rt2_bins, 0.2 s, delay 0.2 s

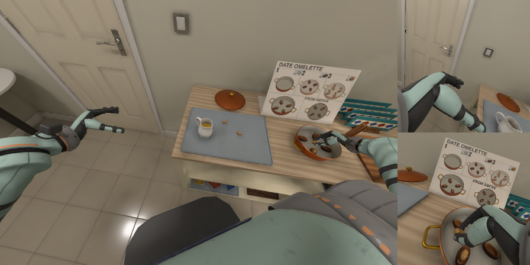R 229 -688 83, 30 35 -89, 75 -66 0, 4, tips 13 28 104, 13 51 105, 6 38 53. L 451 106 286, 13 -88 -45, -99 -16 3, 81, tips 13 10 103, 18 -89 104, 3 -89 105. Base. Camera 114 -28 605, 54 -22 -81, -34 -94 3

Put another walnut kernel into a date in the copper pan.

0 119 105 128 128 128 115 255 128 128 128 128 128 128 128 128 128 128 128 128 128 128 128 0 128 128 128 128 128 128 128 128 128 128 128 128
